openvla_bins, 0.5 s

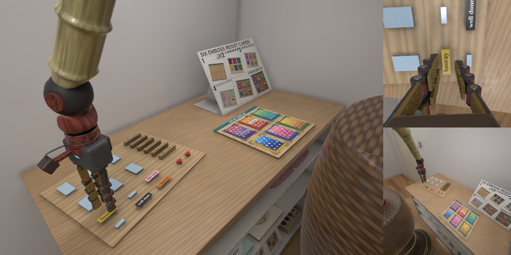R -210 178 575, 5 87 50, 83 24 -50, 26. Base. Camera 489, -5 -87 -49

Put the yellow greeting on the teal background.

127 130 128 128 128 128 50 128 128 128
